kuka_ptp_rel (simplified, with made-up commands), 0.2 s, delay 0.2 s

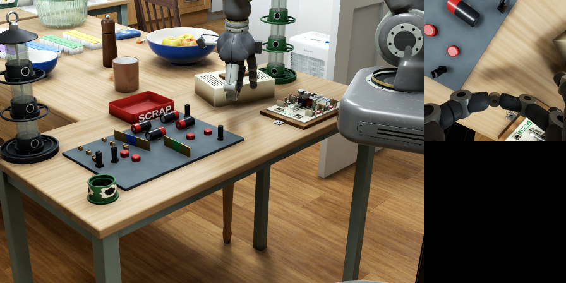R joints 1 22 -16 125 -3 38 50, 478 -127 851, 1 -4 -100, 14 -99 4, 12, tips 0 -20 157, 30 95 176, 0 15 160, -30 98 175. Torso joints 702. Base. Camera -20 1280 1403, 34 -84 -42, -93 -37 1

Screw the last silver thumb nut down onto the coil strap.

PTP_REL {A1 3.48, A2 -1.33, A3 -3.45, A4 2.76, A5 0.88, A6 -1.12, A7 0.52}
GRIP(0.0)
